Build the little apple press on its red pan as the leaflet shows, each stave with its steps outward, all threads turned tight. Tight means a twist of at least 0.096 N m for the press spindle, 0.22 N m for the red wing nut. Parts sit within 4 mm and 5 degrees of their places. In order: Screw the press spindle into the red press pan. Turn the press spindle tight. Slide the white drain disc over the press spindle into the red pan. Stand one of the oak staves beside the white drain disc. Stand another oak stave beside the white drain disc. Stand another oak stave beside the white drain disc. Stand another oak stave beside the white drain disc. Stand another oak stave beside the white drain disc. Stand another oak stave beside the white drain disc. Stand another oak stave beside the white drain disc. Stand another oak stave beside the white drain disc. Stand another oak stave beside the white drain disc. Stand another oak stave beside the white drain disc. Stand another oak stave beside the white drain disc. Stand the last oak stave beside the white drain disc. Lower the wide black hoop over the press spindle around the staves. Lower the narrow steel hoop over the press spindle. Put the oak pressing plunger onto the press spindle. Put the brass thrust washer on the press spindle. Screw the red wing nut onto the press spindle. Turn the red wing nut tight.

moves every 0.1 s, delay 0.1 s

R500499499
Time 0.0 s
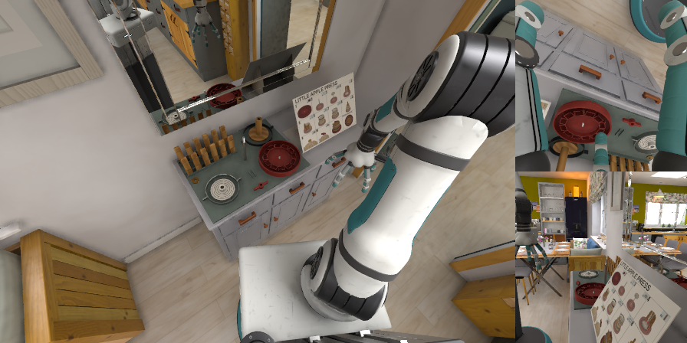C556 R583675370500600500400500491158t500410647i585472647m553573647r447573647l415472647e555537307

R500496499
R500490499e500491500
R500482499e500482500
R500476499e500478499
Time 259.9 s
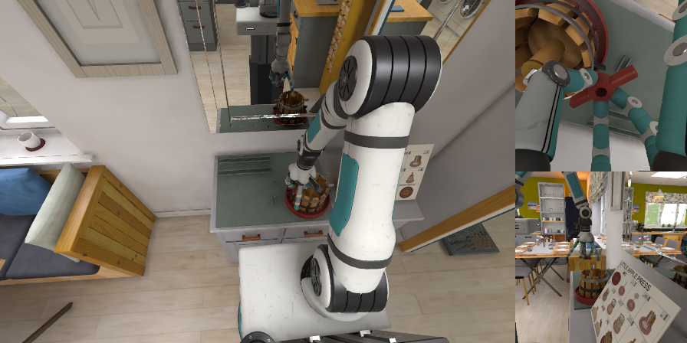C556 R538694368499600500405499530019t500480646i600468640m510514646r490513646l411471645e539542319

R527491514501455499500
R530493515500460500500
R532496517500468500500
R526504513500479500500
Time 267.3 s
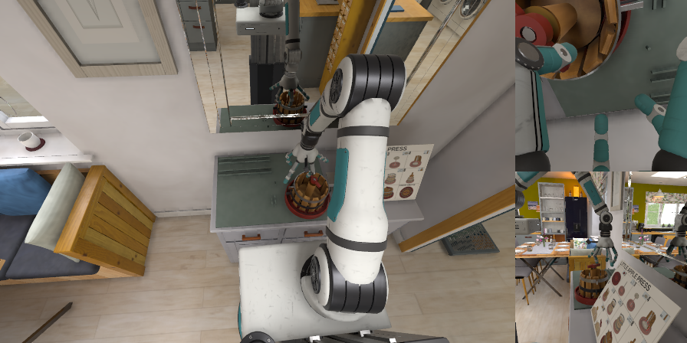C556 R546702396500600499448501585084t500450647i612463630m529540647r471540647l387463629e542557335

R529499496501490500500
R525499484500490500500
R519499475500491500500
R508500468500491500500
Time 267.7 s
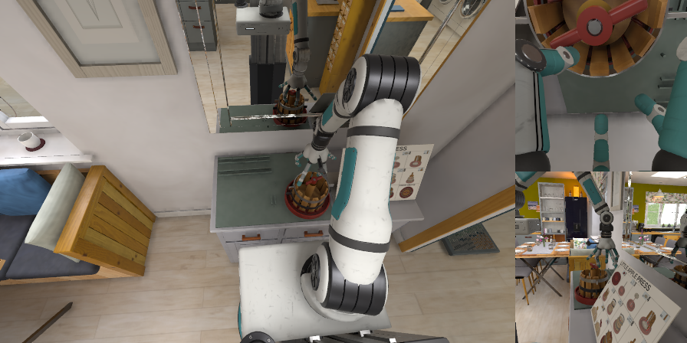C556 R556702391500600500436500577082t500452647i612463630m529540647r471540647l387463629e547555333

R497500465500491500500t500498500
R484500469500491500500t500497500
R474500475500491500500
R469500486500491500500
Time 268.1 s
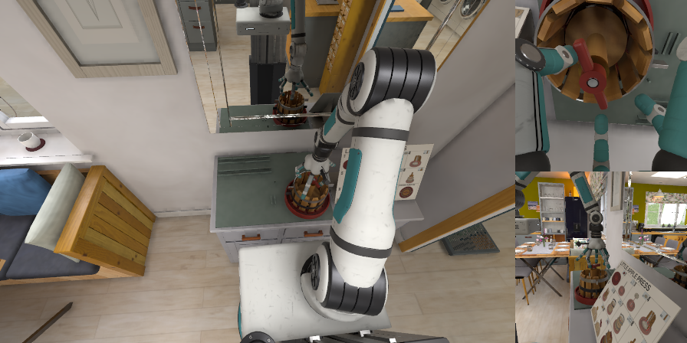C556 R550702378500600500426500567083t500450647i612463630m529540647r471540647l387463629e544550328

R468499498500491500500t500499500
R471499509500491500500
R478499518500491500500
R489500524500491500500t500502499
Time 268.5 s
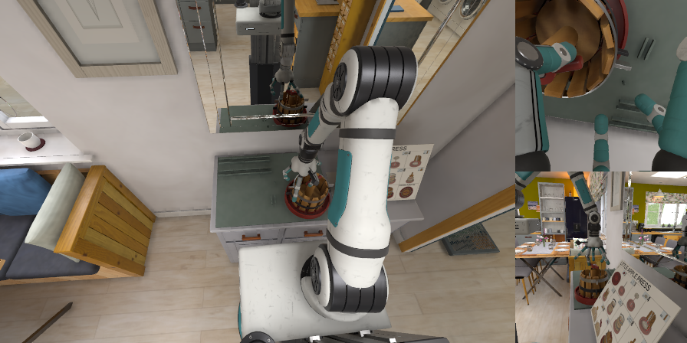C556 R538702381500600500417500556085t500447647i612463630m529540647r471540647l387463629e537551330

R500499527500491501500t500503499
R513499522500491501500
R523499516500491500500t500502500
R528500504500490500500
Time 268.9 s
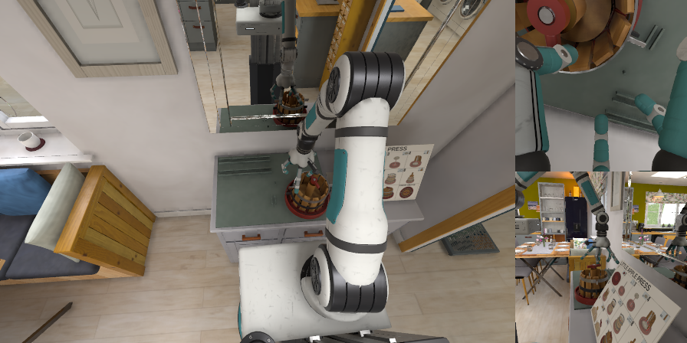C556 R542702391500600499410500543083t500451646i612463630m529540647r471540647l387463629e540555333

R530500493501490500500
R526499481501491500500
R519499471500491500500t500498501
R508500466500491500500
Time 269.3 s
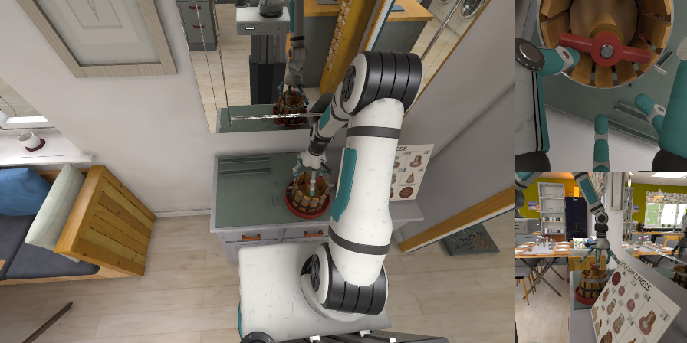C556 R552702384500600500404500530082t500452646i612463630m529540647r471540647l387463629e545553331

R496500465500491500500t500498501
R485499469500491500500
R476499476500491500500t500499500
R470500487500491500500
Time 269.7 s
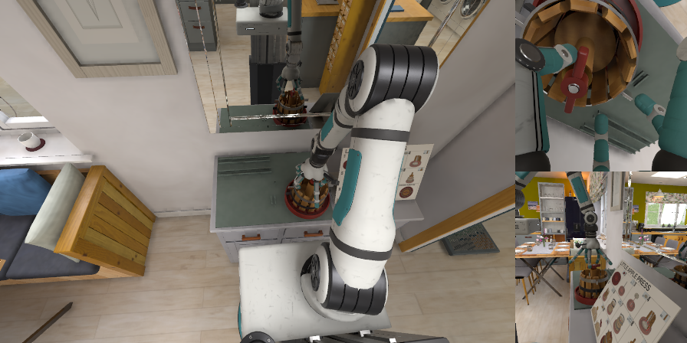C556 R546702372500600500401500516084t500449647i612463630m529540647r471540647l387463629e542548326

R469500499500491500500
R474500510499491500500
R482500519499491500500
R493499524500491500500t500503500
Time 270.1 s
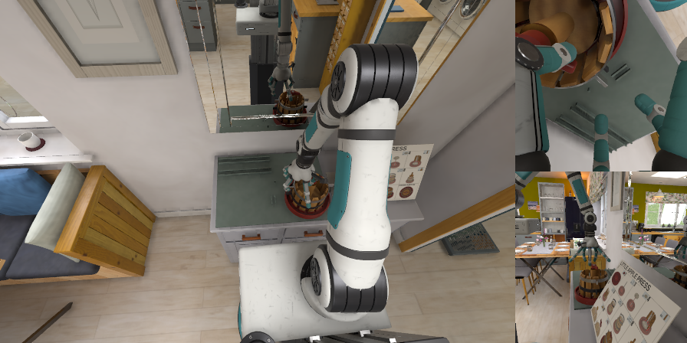C556 R535703375501600499400501502085t500448647i612463630m529540647r471540647l387463629e536550328

R505499526501491501500t500503499
R517499521501491501500
R527499513500491500500
R531499501500490500500
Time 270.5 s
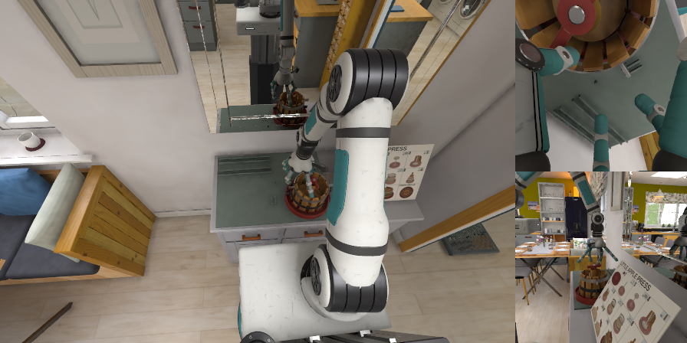C556 R541703384500600500401500488082t500452646i612463630m529540647r471540647l387463629e539553331

R532500491501490500500t500498501
R527499480501491500500t500497501
R519499470500491500500
R508500465500491500500
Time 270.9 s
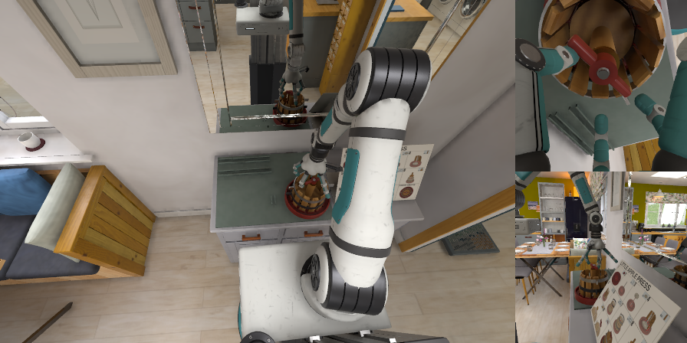C556 R552703377500600500404500473083t500451647i612463630m529540647r471540647l387463629e545550328

R497500465500491500500t500498500
R485500470500491500500
R476500478499491499500
R472499490499491499500t500501500
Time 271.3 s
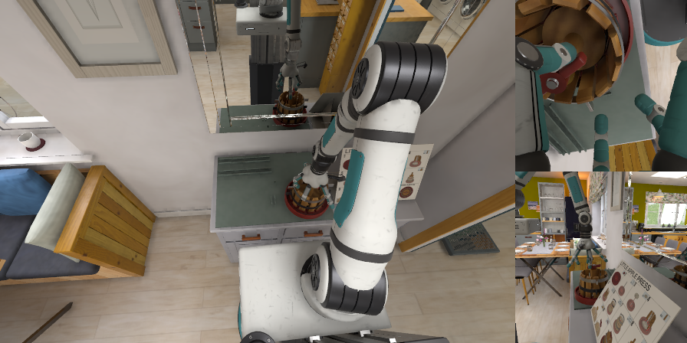C556 R546703365500600500409500460085t500447647i612463630m529540647r471540647l387463629e542547324

R472499501500491500500t500502500
R478500512500491501500t500503500
R486500521500491501500t500503500
R498499525500491501500t500503500
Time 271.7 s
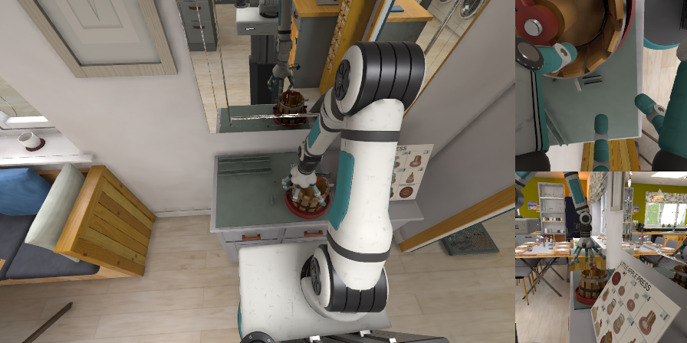C556 R537703369500600500415500447084t500450647i612463630m529540647r471540647l387463629e537548326

R509499526500491500500
R521500520500491500500
R529500512500491500500
R533499501501491500500t500498500
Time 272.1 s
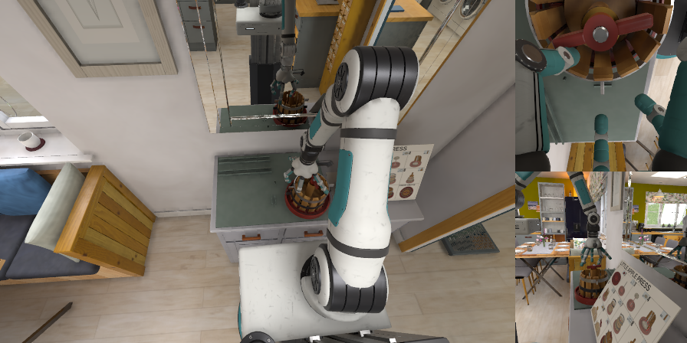C556 R544703378500600499423500436082t500452647i612463630m529540647r471540647l387463629e541551329

R533499489501491500500
R527499481500493500500t500497500
R517499478500496500500
R507500478
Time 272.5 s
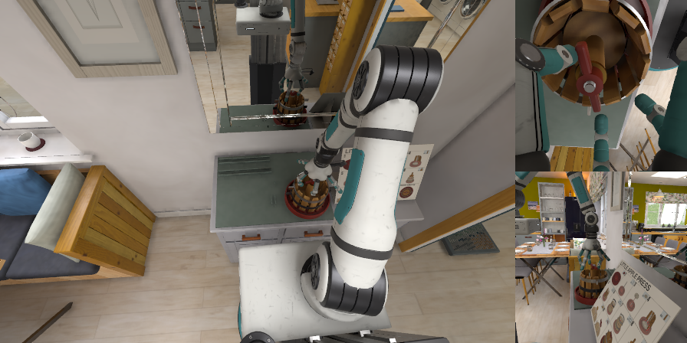C556 R555703372500600500431500428084t500450647i612463630m529540647r471540647l387463629e547549327

R501500481
R498500487
R497500491t500501499
R500499499
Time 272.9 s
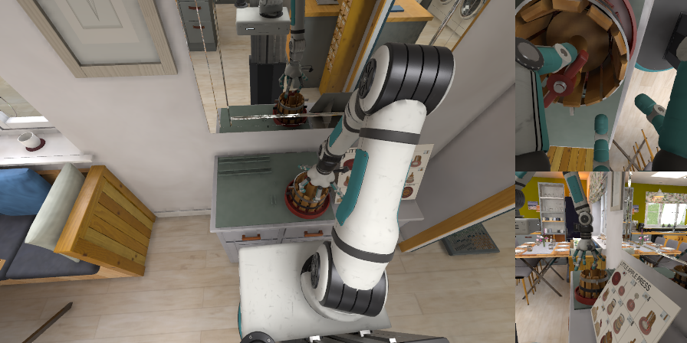C556 R555703366500600500431500428085t500448647i612463630m529540647r471540647l387463629e547548325

R503499509
R503500522t500501500
R501501531
R500500524
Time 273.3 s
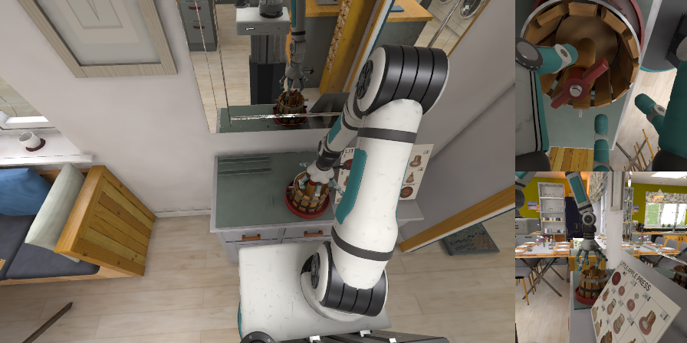C556 R556704375500600500430500428084t500450646i612463630m529540647r471540647l387463629e547551328

R500500509
hold
hold
Rt500502501m499498500r501498500
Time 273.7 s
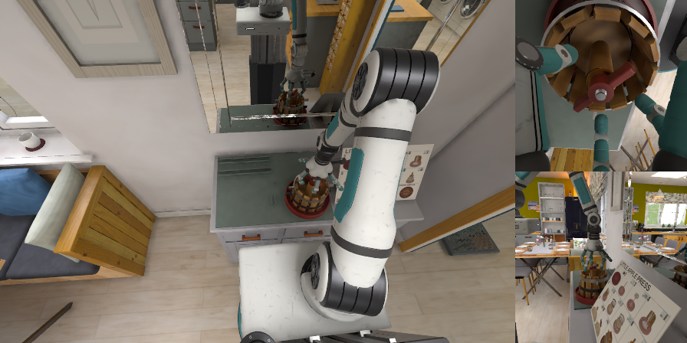C556 R555704377500600500430500428084t500450646i612463630m529540647r471540647l387463629e547551329

Rt500505501m497495500r503495500
Rt500508500m495492500r505492500
Rt500510500m493491500r507491500
Rt500511500m493491500r507490500
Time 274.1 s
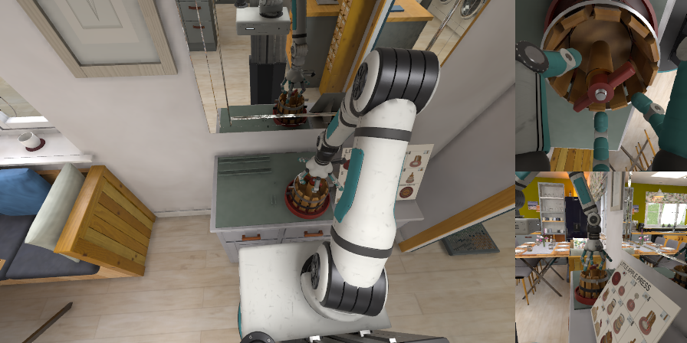C556 R555704377500600500430500428067t500458647i612463630m524533647r476533647l387463629e547552329

Rt500511500m493491500r507490500
Rt500511500m493490500r507490500
Rt500511500m493490500r507491500
Rt500511500m493490500r507491500
